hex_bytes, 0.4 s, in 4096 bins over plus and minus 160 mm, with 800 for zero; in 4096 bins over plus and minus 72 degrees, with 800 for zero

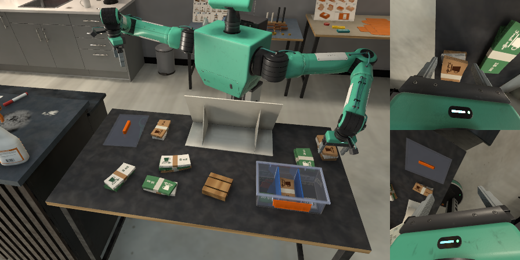R -393 569 1251, -1 100 1, -45 -1 89, 110. L 588 845 850, 2 97 23, -99 -1 13, 86. Base. Camera 893, -2 64 77, 100 2 0

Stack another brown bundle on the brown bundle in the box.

8057FE802800800800000813800850800800800387800800800
